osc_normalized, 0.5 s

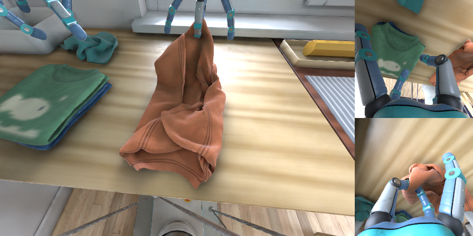R 488 -49 103, 9 -2 -100, -97 21 -9, 0, tips 0 -5 120, 75 0 122, 0 6 119, -75 0 122. L 410 220 144, -1 0 -100, 82 -57 -1, 36, tips 0 25 123, 96 0 109, 0 -24 123, -93 0 111. Base. Head 0 56. Camera 148 0 240, 56 0 -83, 0 -100 0

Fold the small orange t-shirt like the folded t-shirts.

[0.244, -0.050, -0.241, -0.014, -0.047, -0.002, 1.00, 0.000, 0.000, 0.000, 0.000, 0.000, 0.000, 0.000, 0.000, 0.000, 0.000, 0.000, 0.000, 0.000, 0.000, 0.000, 0.000, 0.000, 0.000, 0.43, 0.000, 0.000, 0.000, 0.000, 0.000, 0.000, 0.000, 0.000, 0.000, 0.000, 0.000, 0.000, 0.000, 0.000, 0.000, 0.000, 0.000]
